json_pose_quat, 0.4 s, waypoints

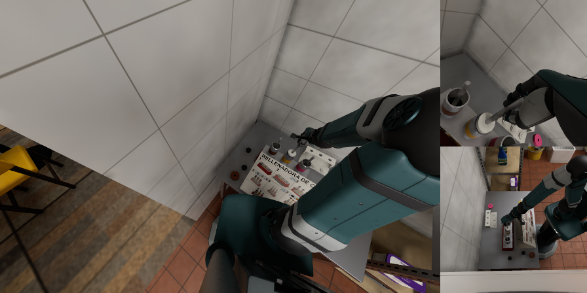R 472 -108 311, 0 1 -100, 95 -30 -1, 1, tips 14 37 124, 24 56 126, 6 50 125. Base. Camera 5 189 931, 49 12 -86, 24 -97 0
{"arm": {"position": [0.472, -0.108, 0.311], "rotation": [0.006, -0.806, -0.591, -0.002], "gripper": 0.001, "thumb": [0.014, 0.037, 0.124], "index": [0.024, 0.056, 0.126], "middle": [0.006, 0.050, 0.125]}, "base": [0.000, 0.000, 0.000]}

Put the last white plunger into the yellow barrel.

{"arm": {"position": [0.474, -0.110, 0.304], "rotation": [0.008, -0.810, -0.586, -0.004], "gripper": 0.000, "thumb": [0.015, 0.042, 0.123], "index": [0.023, 0.050, 0.124], "middle": [0.007, 0.051, 0.125]}}
